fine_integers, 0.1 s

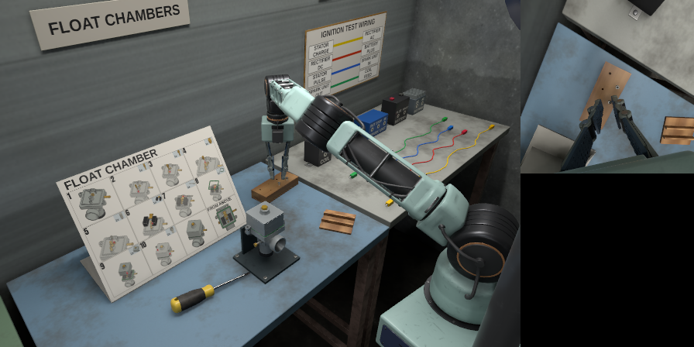R 669 -17 73, 0 0 -100, -60 -80 0, 22. Base. Camera -198 622 719, 71 -47 -52, -56 -82 -3
66864,-1682,7299,-29799,9902,-6,2165,0,0,0

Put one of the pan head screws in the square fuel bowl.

66712,-1845,6799,-29806,9894,-19,2165,1,-1,0
